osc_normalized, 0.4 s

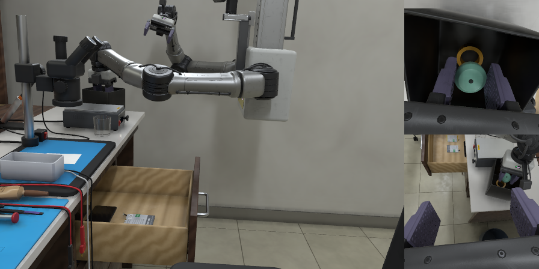R 462 -82 556, 13 81 -56, 97 2 25, 94. L 647 94 312, -5 -16 -99, -95 31 0, 39. Base. Camera 258 1511 565, -1 -96 -27, -100 -1 6

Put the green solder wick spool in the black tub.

[0.000, 0.000, 0.000, 0.000, 0.000, 0.000, -1.00, -0.003, 0.000, -0.222, -0.011, 0.017, 0.000, 0.41, 0.000, 0.000, 0.000]
